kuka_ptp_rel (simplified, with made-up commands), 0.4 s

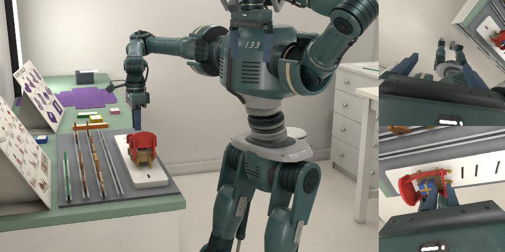R joints 96 79 -105 135 -95 83 76, 313 -294 150, 1 1 -100, -34 -94 -1, 22. L joints 136 49 -82 125 -39 104 -95, 236 166 431, 0 0 -100, 0 -100 0, 110. Torso joints 476. Base. Camera 1205 1122 620, -60 -75 -27, -78 62 -1

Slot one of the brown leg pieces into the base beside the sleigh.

R: PTP_REL {A1 0.61, A2 -11.23, A3 -0.44, A4 -13.94, A5 3.12, A6 -1.73, A7 -36.89}
L: PTP_REL {A1 0.21, A2 -0.06, A3 0.12, A4 -0.06, A5 0.24, A6 0.08, A7 0.12}
SET_torso({t1 -1.0})
